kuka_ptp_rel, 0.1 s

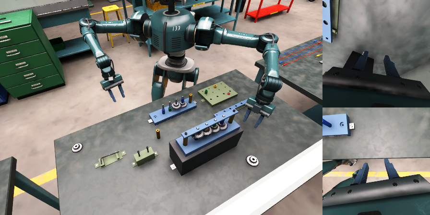R joints 108 44 -117 101 -77 55 -8, 503 -153 118, 17 29 -94, 87 -50 0, 46. L joints 95 90 -102 88 -83 68 -28, 421 548 88, 26 -10 -96, 41 91 2, 46. Torso joints 412. Base. Camera 1074 381 779, -63 -30 -72, -38 92 -6

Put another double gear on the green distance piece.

R: PTP_REL {A1 -0.55, A2 -0.10, A3 -0.27, A4 -0.08, A5 -0.45, A6 -0.60, A7 0.05}
L: PTP_REL {A1 -1.02, A2 -3.86, A3 -1.31, A4 -7.44, A5 3.61, A6 -2.10, A7 -3.57}
SET_torso({t1 5.2})
